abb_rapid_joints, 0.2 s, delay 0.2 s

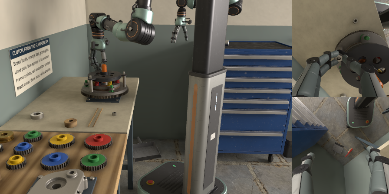R joints -23 51 132 46 -96 -58, 301 -339 227, 0 0 -100, 0 100 0, 126, tips 0 -75 146, 12 74 147, -12 74 147. L joints -13 17 115 16 -98 14, 359 301 140, 6 1 -100, -99 -13 -6, 6, tips 0 11 145, 12 -12 146, -12 -11 145. Torso joints 917. Base. Camera -769 1173 455, 64 -70 -32, -74 -67 1
T_ROB_R: MoveAbsJ [-22.6,50.6,132.4,45.7,-96.4,-58.4], vmax, fine, tool0;
T_ROB_R: g_MoveTo 126.1;
T_ROB_R: Set_thumb [0.0,-74.9,145.6];
T_ROB_R: Set_index [11.5,73.7,146.7];
T_ROB_R: Set_middle [-11.5,73.7,146.7];
T_ROB_L: MoveAbsJ [-13.2,16.9,115.4,15.9,-97.6,14.5], vmax, fine, tool0;
T_ROB_L: g_MoveTo 5.7;
T_ROB_L: Set_thumb [0.0,11.2,144.6];
T_ROB_L: Set_index [11.5,-11.6,145.7];
T_ROB_L: Set_middle [-11.5,-11.5,145.5];
Set_torso [917.2];
Set_base [0.0,0.0,0.0];

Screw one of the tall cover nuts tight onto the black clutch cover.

T_ROB_R: MoveAbsJ [-22.5,50.5,132.4,45.7,-96.5,-58.4], vmax, fine, tool0;
T_ROB_R: Set_index [11.5,73.6,146.8];
T_ROB_R: Set_middle [-11.5,73.6,146.8];
T_ROB_L: MoveAbsJ [-12.5,20.6,113.8,22.6,-96.8,-36.2], vmax, fine, tool0;
T_ROB_L: g_MoveTo 0.0;
T_ROB_L: Set_thumb [0.0,3.2,141.5];
T_ROB_L: Set_index [11.5,-3.2,142.1];
T_ROB_L: Set_middle [-11.5,-4.2,142.7];
Set_base [0.1,0.0,0.0];
